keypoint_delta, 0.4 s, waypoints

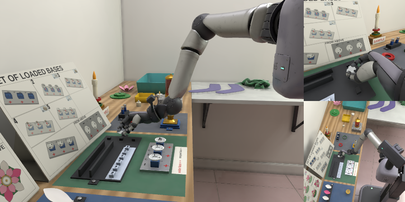R -109 318 805, -65 58 -49, -60 0 80, 9, tips 13 24 104, 13 55 105, 5 37 58, -8 35 51. Base. Camera 353, 0 25 97, 100 1 0

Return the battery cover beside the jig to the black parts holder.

R468474499567542500562541482t500502499i500498499m500500500r500500500 B500500500
